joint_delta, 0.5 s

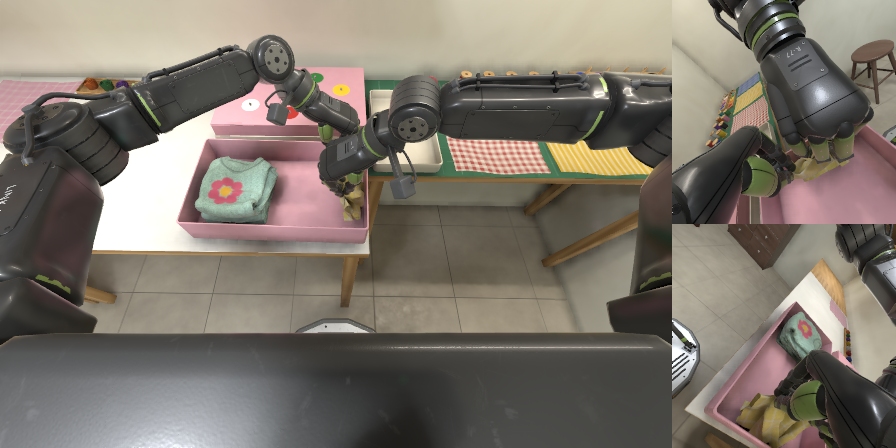R joints 89 35 -99 114 84 -48 -12, 401 -14 119, 13 -7 -99, 2 100 -7, 0, tips 14 39 125, 20 51 126, 4 50 127, -13 47 122, -28 49 110. L joints 77 24 -82 80 108 -61 -42, 490 -12 121, -7 -6 -100, 1 100 -6, 0, tips 14 -42 124, 23 -51 126, 4 -48 124, -13 -47 121, -27 -49 109. Torso joints 396. Base. Head 0 62. Camera 88 -1 565, 47 0 -88, 0 -100 0

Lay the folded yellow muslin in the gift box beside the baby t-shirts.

R509428473468469499554500t504521492i500487495m500491495r500500500 L472548509514527511444500t503483493i497512495m500503499r500500500l500500500 T502 B500500500
